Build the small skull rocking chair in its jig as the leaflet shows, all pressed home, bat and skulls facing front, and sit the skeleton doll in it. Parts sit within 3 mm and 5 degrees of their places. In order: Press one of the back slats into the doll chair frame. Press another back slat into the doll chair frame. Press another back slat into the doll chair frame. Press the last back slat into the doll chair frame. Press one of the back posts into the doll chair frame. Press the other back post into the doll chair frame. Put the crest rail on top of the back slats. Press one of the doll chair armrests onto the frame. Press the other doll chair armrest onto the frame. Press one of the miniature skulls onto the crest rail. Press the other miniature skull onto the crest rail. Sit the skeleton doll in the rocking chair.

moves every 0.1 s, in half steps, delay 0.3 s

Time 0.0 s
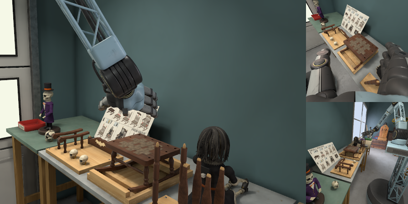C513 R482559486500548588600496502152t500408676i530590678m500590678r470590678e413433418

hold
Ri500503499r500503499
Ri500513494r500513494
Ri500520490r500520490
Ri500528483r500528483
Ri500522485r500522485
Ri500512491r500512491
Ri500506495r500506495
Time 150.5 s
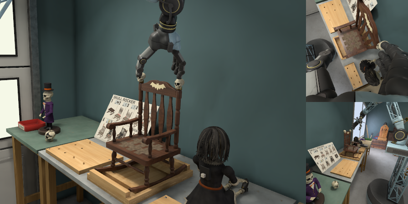C513 R509532521486589543592496540132t500421676i530577678m500577678r470576678e412429479

R544512475493464496500
R548514478493464494500
R547516480496464493500
R547516482496464491500
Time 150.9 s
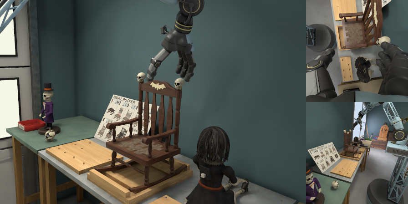C513 R519534515477591534578496563132t500421676i530577678m500577678r470576678e424437480

R549516483496466491500
R549516483496466493500
R551516481496464493500
R551516481496464493500
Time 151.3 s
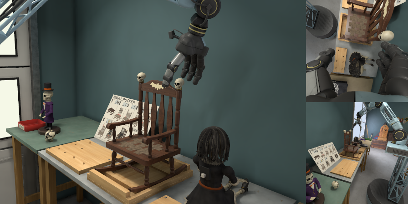C513 R529538510475594524557494582132t500421676i530577678m500577678r470576678e435446481

R549516481496466491500
R547516482496466491500
R547514482494464492500
R549516483494464492500
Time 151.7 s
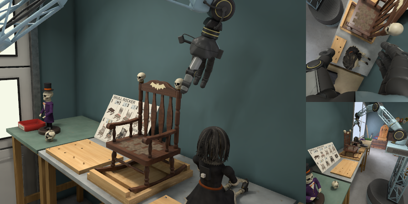C513 R540541506475596514533494594132t500421676i530577678m500577678r470576678e444456481

R549518483496464491500
R547518480496464491500
R545520481496464493500
R540528484498464493500
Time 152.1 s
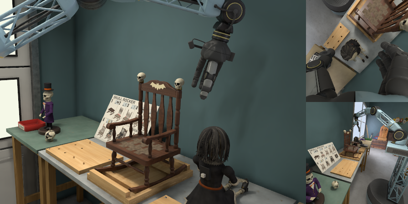C513 R551545502478597505505496600132t500421676i530577678m500577678r470576678e452467481

R533538484497464495500
R528542483497464495500
R523548486499466496500e510524507
R516548488501468498500
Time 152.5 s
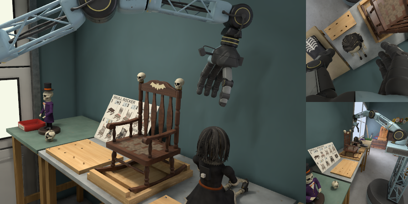C513 R560551497482598497478499597132t500421676i530577678m500577678r470576678e458477481

R509540490500476500500
R506530493499482498500
R503516497499490498500
hold
